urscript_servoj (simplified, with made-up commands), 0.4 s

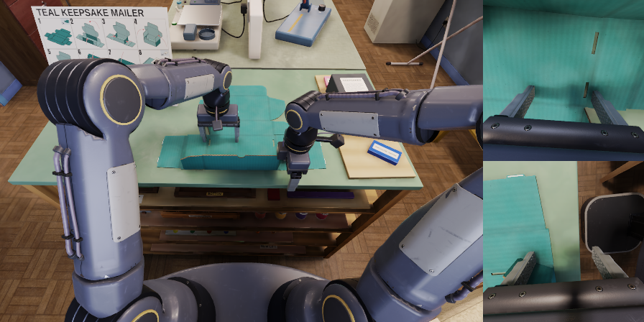R joints -7 24 13 111 -29 57 -52, 401 -135 24, 0 0 -100, -100 1 0, 90. L joints -25 46 -9 78 -14 63 25, 535 66 15, 0 0 -100, 1 100 0, 91. Torso joints 453. Base. Head 0 54. Camera 44 -1 577, 58 0 -81, 0 -100 0
right: servoj([-0.1224, 0.4159, 0.2214, 1.9356, -0.5130, 0.9902, -0.9027])
right: rq_move(47)
left: servoj([-0.4334, 0.8060, -0.1576, 1.3617, -0.2466, 1.1015, 0.4374])
left: rq_move(45)
set_torso([0.453])
set_base([0.000, 0.000, 0.0000])
set_head([0.0004, 0.9498])

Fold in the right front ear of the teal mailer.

right: servoj([-0.2387, 0.4906, 0.2525, 1.8490, -0.5032, 1.0502, -0.7832])
right: rq_move(91)
left: servoj([-0.4314, 0.8157, -0.1581, 1.3665, -0.2472, 1.0890, 0.4387])
left: rq_move(44)
set_base([0.000, 0.000, 0.0001])
